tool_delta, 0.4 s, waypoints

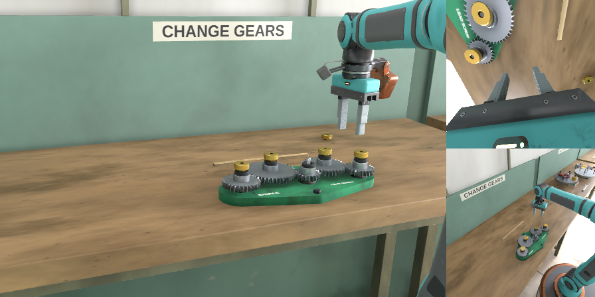R 312 305 1151, 0 100 -1, -50 1 86, 50. Base. Camera 408, 1 30 95, 100 -2 0

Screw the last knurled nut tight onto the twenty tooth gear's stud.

R457574517500500425500 B500500500
